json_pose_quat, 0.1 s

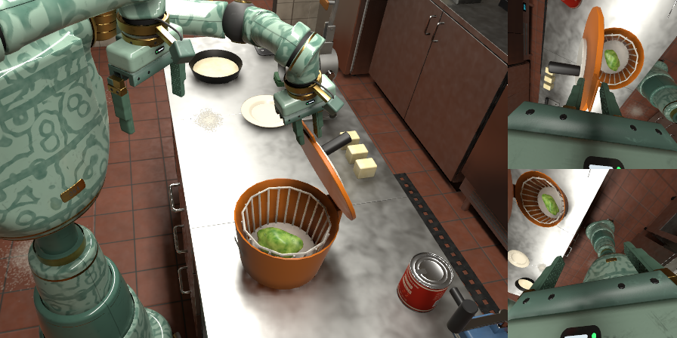R 344 60 1478, 0 0 -100, 0 -100 0, 110. L 510 325 1321, 14 19 -97, -57 -78 -24, 29. Camera 765 -359 1905, -35 63 -69, 85 53 5
{"right": {"position": [0.344, 0.060, 1.478], "rotation": [0.001, -1.000, 0.000, 0.002], "gripper": 0.110}, "left": {"position": [0.510, 0.325, 1.321], "rotation": [0.114, -0.944, 0.308, -0.038], "gripper": 0.029}}

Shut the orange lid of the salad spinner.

{"right": {"position": [0.345, 0.052, 1.469], "rotation": [0.005, -1.000, -0.010, -0.006], "gripper": 0.092}, "left": {"position": [0.485, 0.291, 1.291], "rotation": [0.088, -0.946, 0.310, -0.027], "gripper": 0.040}}
